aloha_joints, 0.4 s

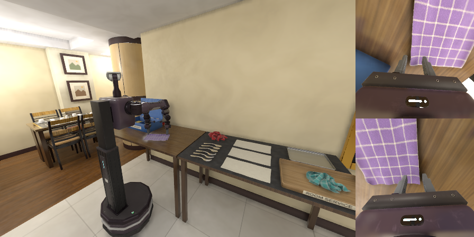R joints 91 13 -123 59 -62 20 22, 583 -129 33, -5 4 -100, 89 46 -3, 40. L joints 95 22 -123 93 -56 4 98, 476 85 33, 0 -6 -100, -89 -46 2, 40. Torso joints 748. Base. Camera -658 -1126 656, 80 54 -26, 55 -83 -3
[1.661, 0.376, -2.144, 1.614, -0.969, 0.072, 1.709, 0.36, 1.580, 0.230, -2.142, 1.029, -1.074, 0.346, 0.393, 0.37, 0.748, 0.000, 0.000, 0.000]

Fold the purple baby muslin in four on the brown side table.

[1.687, 0.389, -2.128, 1.670, -0.993, 0.047, 1.742, 0.37, 1.615, 0.297, -2.115, 1.141, -1.074, 0.297, 0.421, 0.37, 0.748, 0.000, 0.000, 0.000]
